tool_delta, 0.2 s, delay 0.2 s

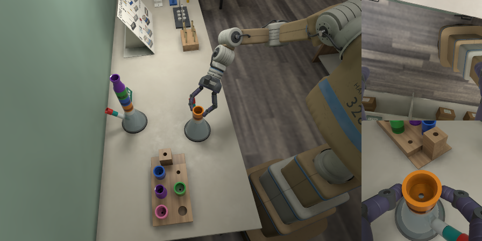R 40 727 492, -42 63 -66, -84 0 54, 39, tips 0 -29 145, 0 27 146. L 377 360 -281, 0 100 0, -34 0 94, 126, tips 0 75 146, 0 -74 147. Base. Camera 888, -4 85 52, 100 5 0

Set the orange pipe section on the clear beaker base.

R499500501500500500502t500498500i500502500 L500500500 B500500500
